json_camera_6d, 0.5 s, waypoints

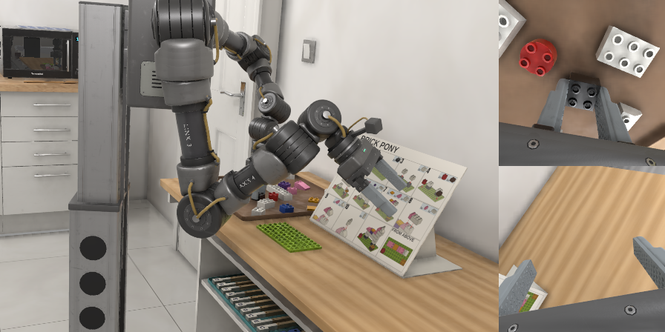R 284 59 1171, 71 70 0, -37 37 -85, 110. L 29 90 1905, -8 97 24, -56 16 -81, 30. Base. Camera 566, 7 -97 -24
{"right": {"position": [0.284, 0.059, 1.171], "rotation": [0.596, -0.605, -0.528, -0.372, 0.375, -0.849], "gripper": 0.110}, "left": {"position": [0.029, 0.090, 1.905], "rotation": [0.825, 0.200, -0.529, -0.561, 0.161, -0.812], "gripper": 0.030}, "base": [0.000, 0.000, 0.000]}

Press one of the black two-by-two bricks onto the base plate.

{"right": {"position": [0.284, 0.059, 1.170], "rotation": [0.595, -0.605, -0.529, -0.372, 0.376, -0.849], "gripper": 0.110}, "left": {"position": [0.049, 0.060, 1.838], "rotation": [0.751, 0.211, -0.625, -0.656, 0.137, -0.742], "gripper": 0.000}, "base": [0.000, 0.000, 0.000]}
